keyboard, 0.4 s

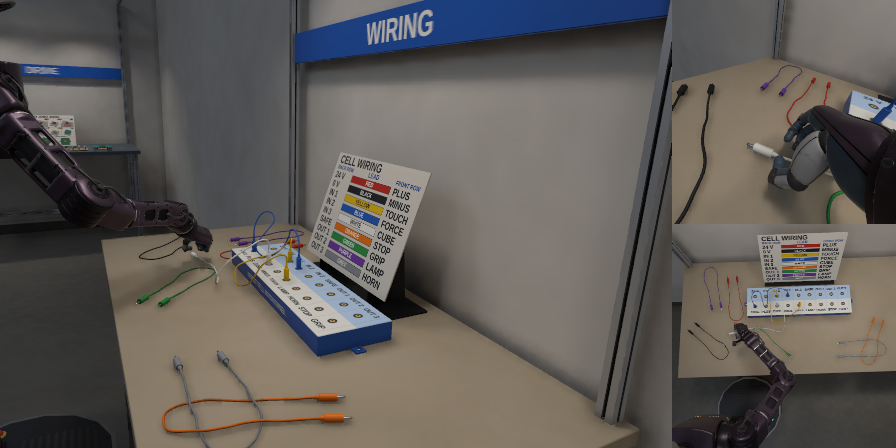R -407 448 1395, -32 86 41, 78 0 62, 12, tips 14 22 91, 14 57 91, 5 36 62, -8 34 56, -18 33 50. Base. Camera 481, 1 25 97, 100 -3 0

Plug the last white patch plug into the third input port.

> a7 f26 w17 j1
